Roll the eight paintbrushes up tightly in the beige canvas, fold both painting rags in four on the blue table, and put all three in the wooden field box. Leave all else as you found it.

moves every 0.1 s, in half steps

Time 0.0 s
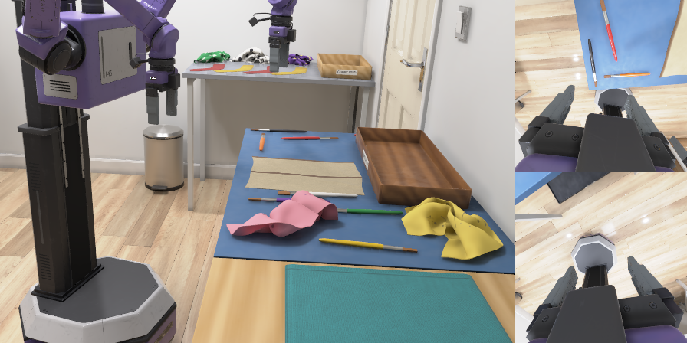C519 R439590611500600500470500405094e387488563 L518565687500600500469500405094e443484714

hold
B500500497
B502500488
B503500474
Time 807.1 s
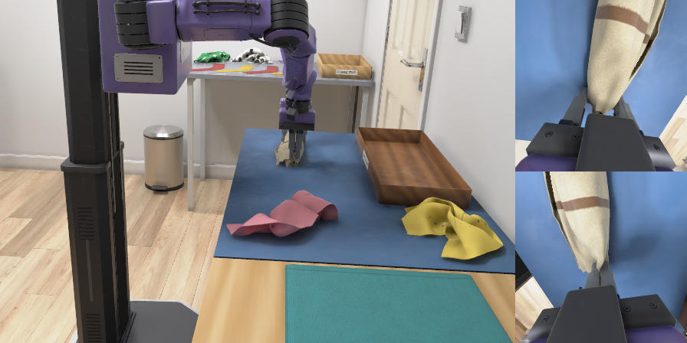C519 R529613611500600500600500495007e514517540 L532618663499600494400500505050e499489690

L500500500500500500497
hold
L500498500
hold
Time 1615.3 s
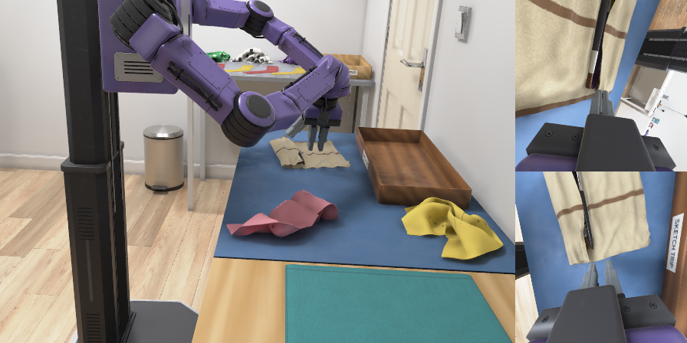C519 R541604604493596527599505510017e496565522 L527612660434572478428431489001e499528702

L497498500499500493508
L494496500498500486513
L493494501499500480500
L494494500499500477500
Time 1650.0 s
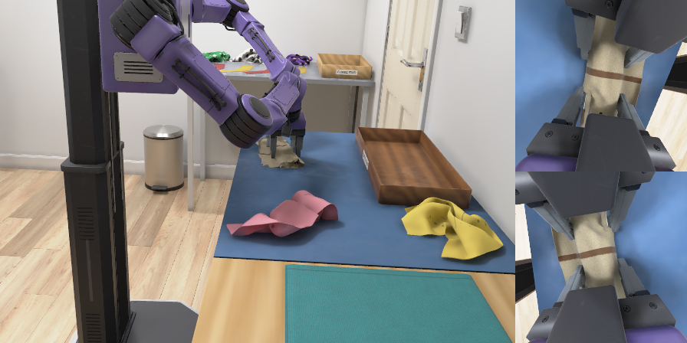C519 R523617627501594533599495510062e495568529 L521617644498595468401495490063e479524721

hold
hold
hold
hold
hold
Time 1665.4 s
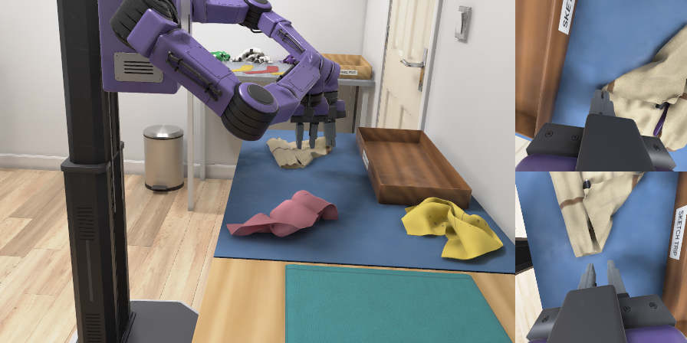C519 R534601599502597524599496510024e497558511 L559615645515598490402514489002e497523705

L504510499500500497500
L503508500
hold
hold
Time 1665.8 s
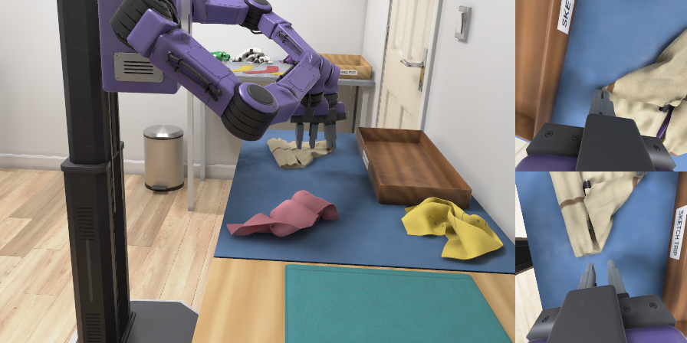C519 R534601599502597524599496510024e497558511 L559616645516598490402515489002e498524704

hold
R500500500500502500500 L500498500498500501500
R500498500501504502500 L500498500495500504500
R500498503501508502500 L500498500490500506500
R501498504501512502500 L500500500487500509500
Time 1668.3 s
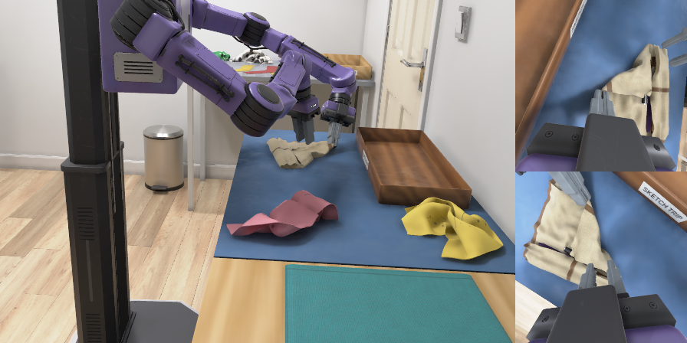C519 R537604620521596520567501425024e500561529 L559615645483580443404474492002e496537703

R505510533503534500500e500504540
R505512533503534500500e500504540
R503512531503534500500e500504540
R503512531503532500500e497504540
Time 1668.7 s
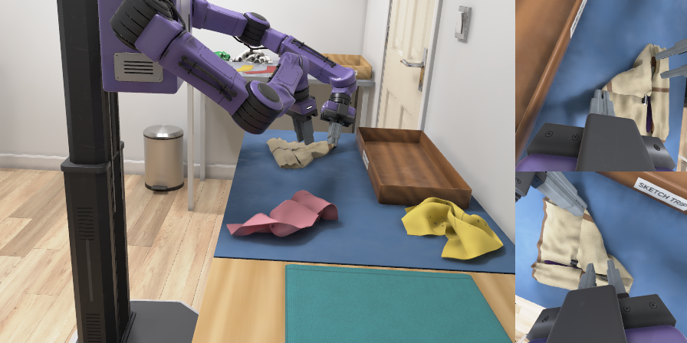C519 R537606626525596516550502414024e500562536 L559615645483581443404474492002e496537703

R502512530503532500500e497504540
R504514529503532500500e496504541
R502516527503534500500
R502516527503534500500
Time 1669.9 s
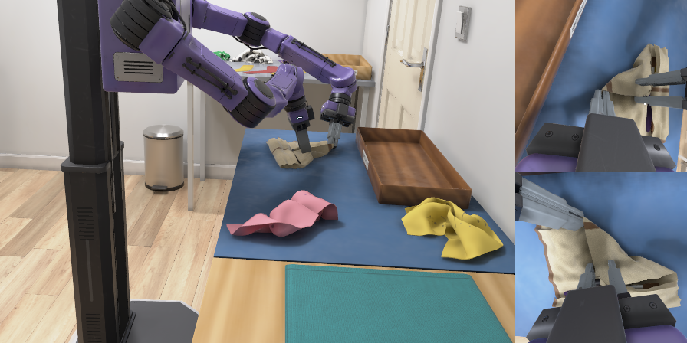C519 R539616638529595508512505401027e497563553 L559615645483581443404474492002e496537703

R501510504500500500497
R500504503500500500496
hold
R500498500500500500503
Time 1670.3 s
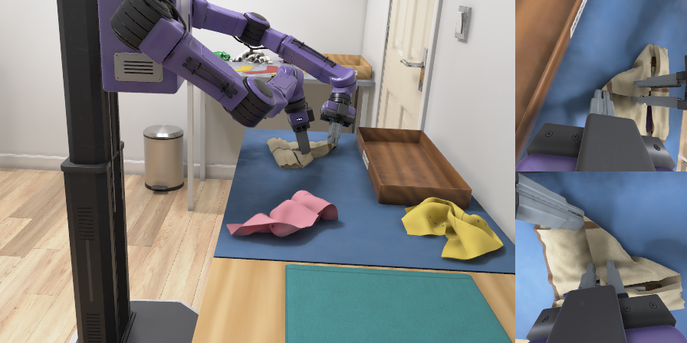C519 R539617638529595508512505401023e497563554 L559615645483581443404474492002e496537703

hold
hold
hold
hold
R499500498500500500496
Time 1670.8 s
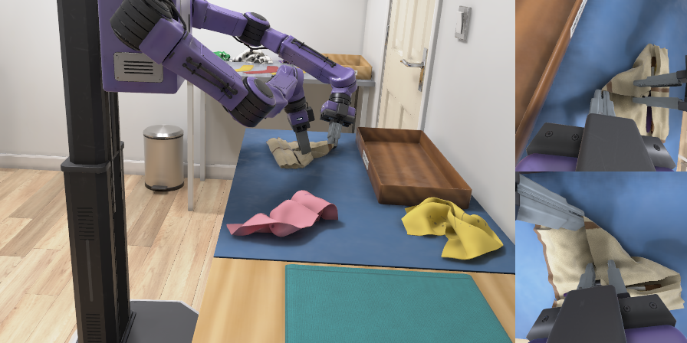C519 R539617638529595508512505401026e497563554 L559615645483581443404474492002e496537703

hold
R499500498500500500497
hold
hold
hold
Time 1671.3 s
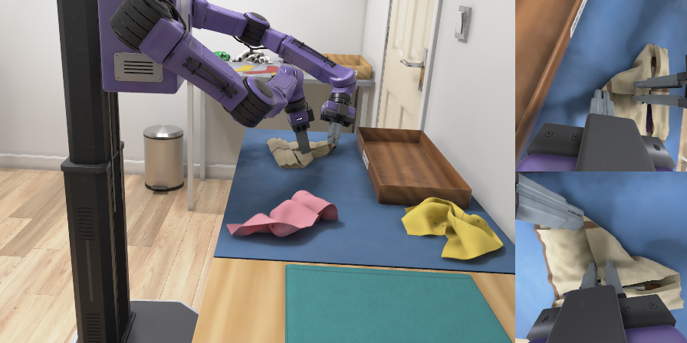C519 R539617638529595508512505401019e497563553 L559615645483581443404474492002e496537703

R500500500500500500496
hold
R500502500500500500497
hold
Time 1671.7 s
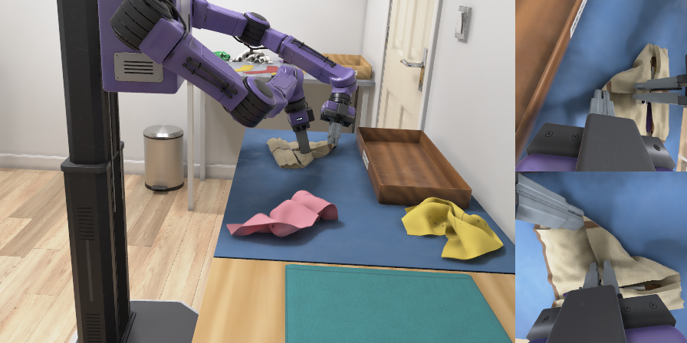C519 R539617638529595508512505401012e497563553 L559615645483581443404474492002e496537703

hold
hold
R500498497500500500497
hold
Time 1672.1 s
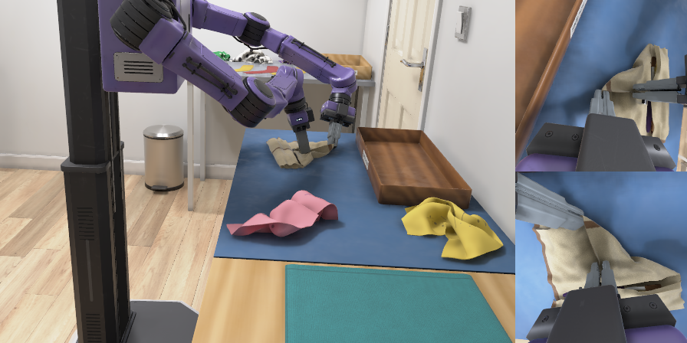C519 R539617638529595508512505401008e497563553 L559615645483581443404474492002e496537703

R500500497500500500497
hold
R500500500500500500506
R500500500
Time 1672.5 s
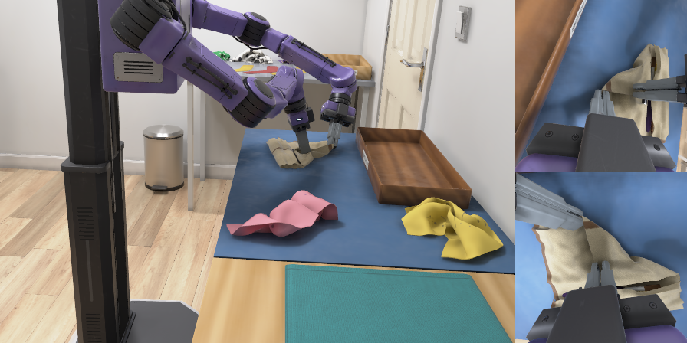C519 R539617638529595508512505401007e497563553 L559615645483581443404474492002e496537703

hold
hold
hold
hold
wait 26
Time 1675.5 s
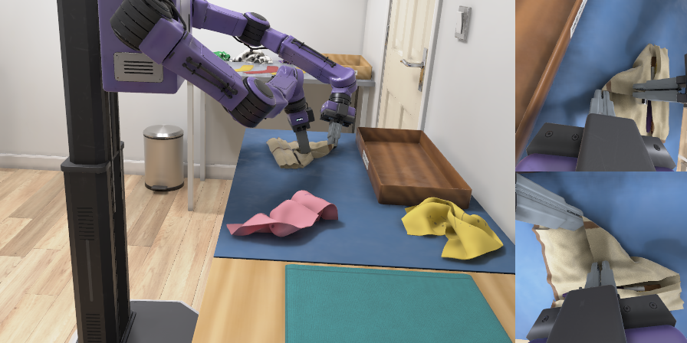C519 R539617638529595508512505401007e497563553 L559615645483581443404474492002e496537703

hold
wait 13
R500500500500500500497
R499500498
hold
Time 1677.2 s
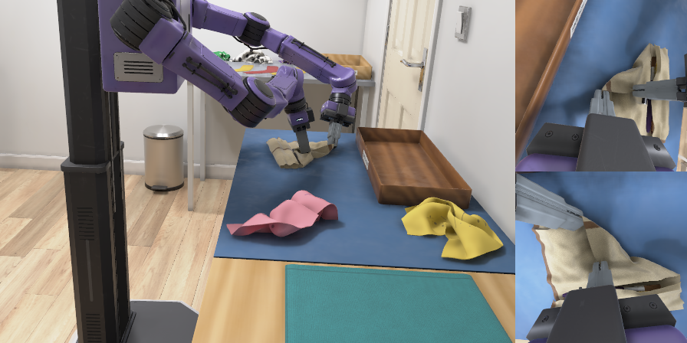C519 R539617638529595508512505401003e497563553 L559615645483581443404474492002e496537703

hold
hold
hold
hold
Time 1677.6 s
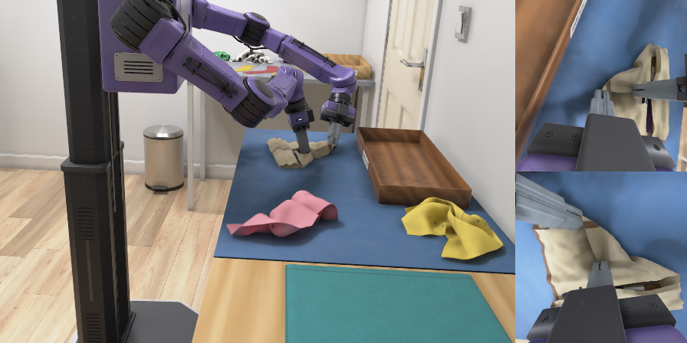C519 R539617638529595508512505401003e497563553 L559615645483581443404474492002e496537703

hold
R500498500500498500500
R500494497500496500500
R502486496501490502500
R502480493503486503500e504502483
R503474492504480505500e506500479
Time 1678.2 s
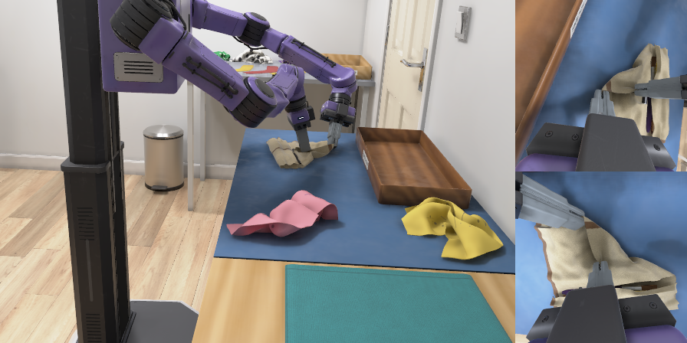C519 R539615637528596510516506401003e498562551 L559615645483580443404474492002e496537703

R504472489504476507500e507498475
R505472488505470509500e510494472
R507476483505466509500e509494471
R508482482505464509500e509494474
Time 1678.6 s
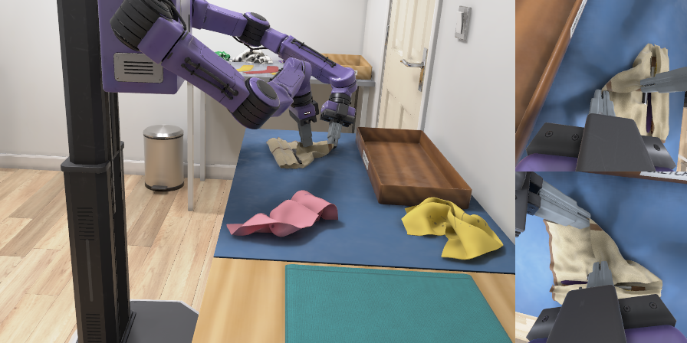C519 R540611635521596517531509406002e499562547 L559615645483581443404474492002e496537703

R511486480502464509500e507494478
R513490481501464507500e507494481
R514492480500462506500e507492483
R517492480501462504500e507492486
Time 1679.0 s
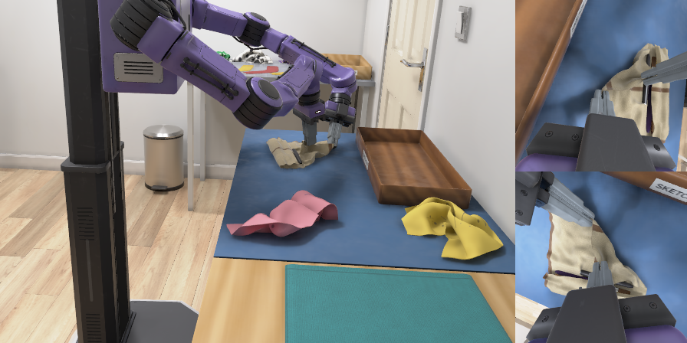C519 R541609632514597521548512413002e501561543 L559615645483581443404474492002e496537703

R518494479501462507500e505492490
R518494479501462507500
R517496480501462507500
R518496481502464506500
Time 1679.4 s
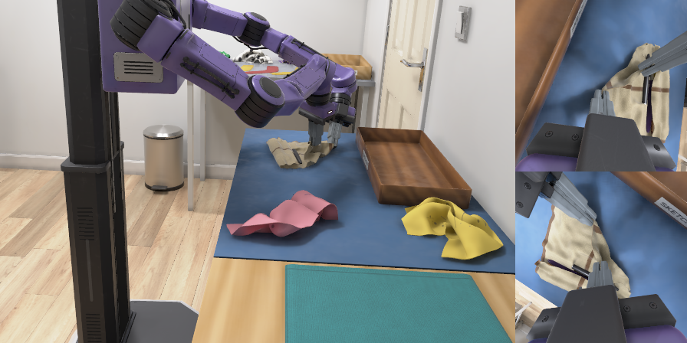C519 R545608628504597524568515428002e502559542 L559615645483581443404474492002e496537703

R518498484501464504500
R518500487500464497500e504494505
R519502489496464490500e501498504
R518502490497466484500
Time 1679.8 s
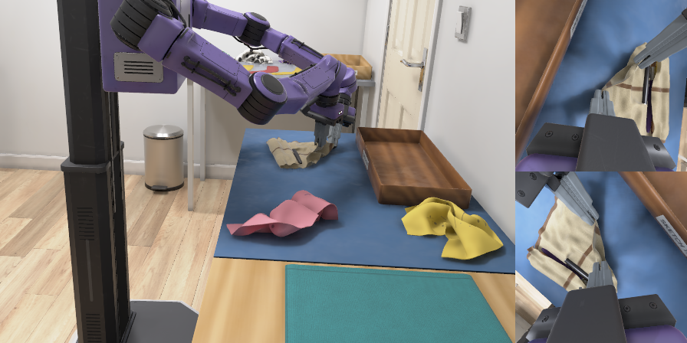C519 R548608626499597524582514444002e503558542 L559615645483581443404474492002e496537703

R521504490497468481500
R521506490497468481500
R521508490497468481500
R519508491497466481500e496504493
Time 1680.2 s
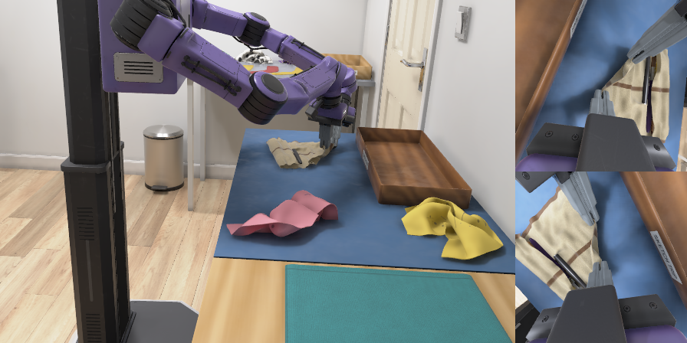C519 R551608624505597523592504461002e503557541 L559615645483581443404474492002e496537703

R519510491499466480500
R520512493499468480500
R520514493497468481500
R520514496496466483500
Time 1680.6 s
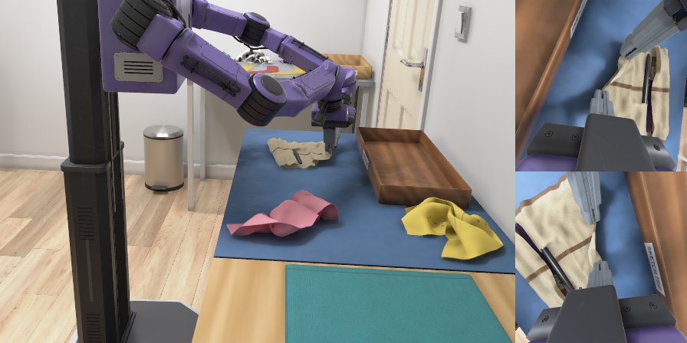C519 R555610623512597523598493479002e503558540 L559615645483581443404474492002e496537703

R520516496494466487500
R517520498492468491500e499500514
R516522500493470495500e499500520
R513522499495476497500e499500520
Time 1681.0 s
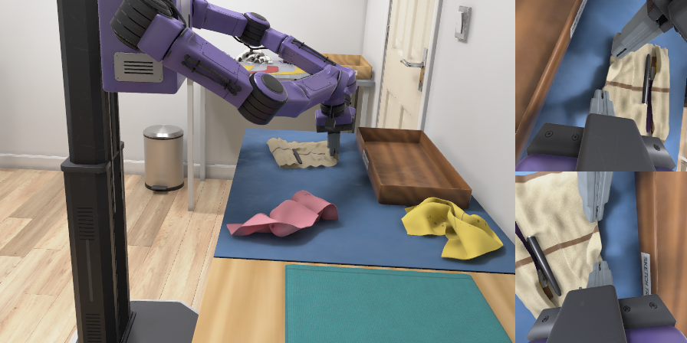C519 R558613623513597522599487497002e503558542 L559615645483581443404474492002e496537703

R510518499496480498500e500498516
R507514499496486498500
R504508499497490500500
R503504500
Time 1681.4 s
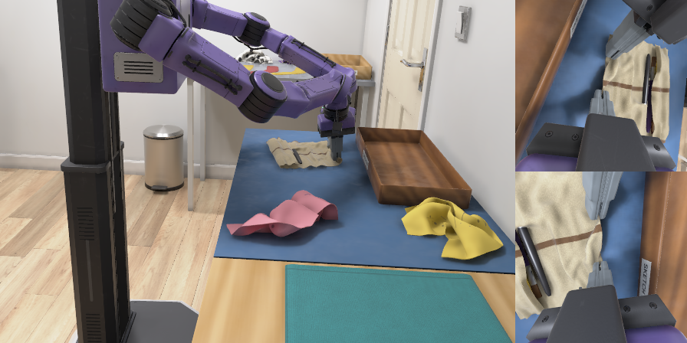C519 R559616623512597521599486508002e503557544 L559615645483581443404474492002e496537703

hold
hold
hold
R500500497
R502500493499500498500
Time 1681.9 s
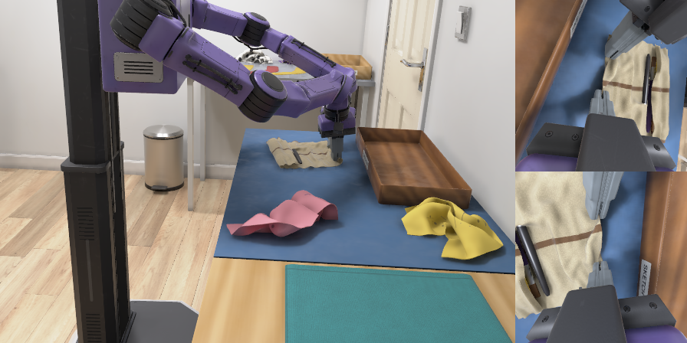C519 R560617623511597521599486510002e503557544 L559615645483581443404474492002e496537703

R504500489497500500500
R504500486
R502500485497500500500
R504502483497500500500
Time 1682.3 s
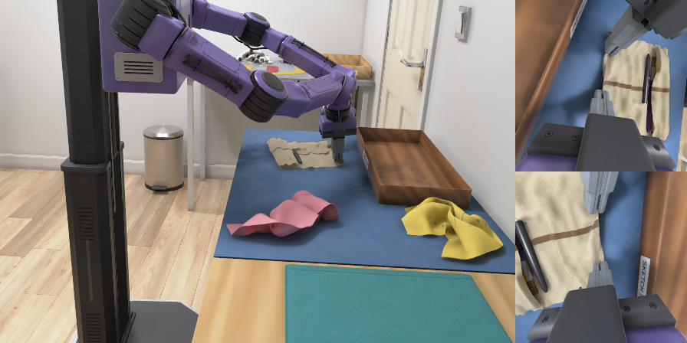C519 R560617621512597519599486510002e503557543 L559615645483581443404474492002e496537703

R504502483
R506502482496500501500
R504502483
R504502486496502501507 L500498503
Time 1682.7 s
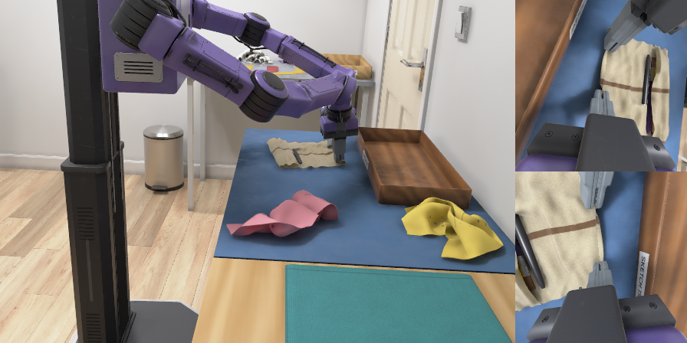C519 R561617619511598518599487510002e503557542 L559615645483580443404474492002e497537703

hold
hold
hold
hold
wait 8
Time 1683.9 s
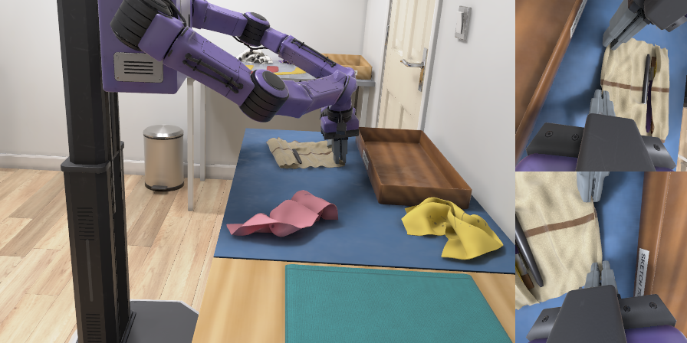C519 R561617617511598517599487510009e504556542 L559615645483581443404474492002e496537703

hold
hold
hold
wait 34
R500498500500500500508
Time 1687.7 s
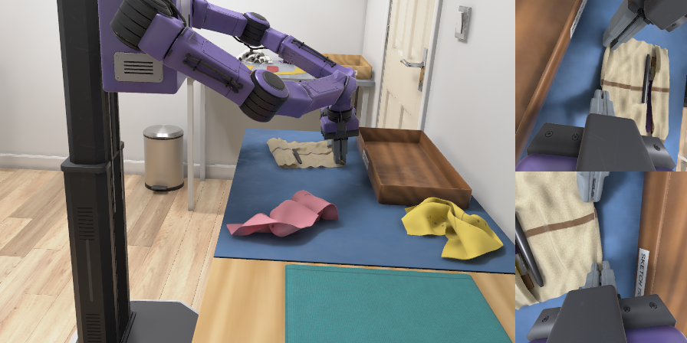C519 R561617617511598517599487510009e504556542 L559615645483581443404474492002e496537703

hold
hold
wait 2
R499498498
R499492498
